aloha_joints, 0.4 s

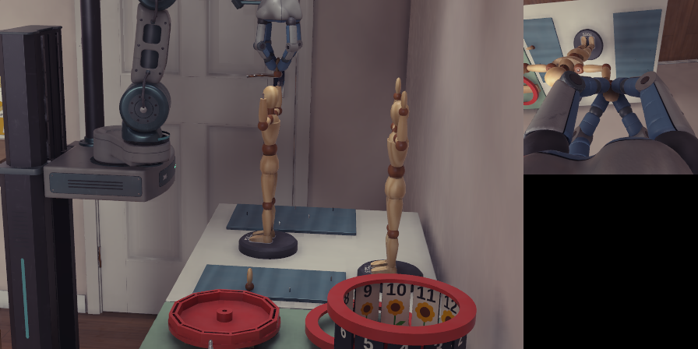R joints 53 -63 -1 78 1 103 -33, 460 -82 417, 0 0 -100, 75 66 0, 12, tips 0 -15 156, 15 0 157, 0 16 157, -15 0 157. Torso joints 587. Base. Camera 620 -1902 631, -10 96 -25, 99 11 1
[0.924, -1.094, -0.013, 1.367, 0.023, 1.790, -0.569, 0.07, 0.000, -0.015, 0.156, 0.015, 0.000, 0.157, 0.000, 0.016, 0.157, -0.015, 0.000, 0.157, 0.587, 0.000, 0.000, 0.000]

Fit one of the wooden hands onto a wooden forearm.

[0.934, -1.081, -0.006, 1.372, -0.006, 1.777, -0.563, 0.00, 0.000, -0.010, 0.154, 0.004, 0.000, 0.151, 0.000, 0.005, 0.151, -0.004, 0.000, 0.151, 0.587, 0.000, 0.000, 0.000]
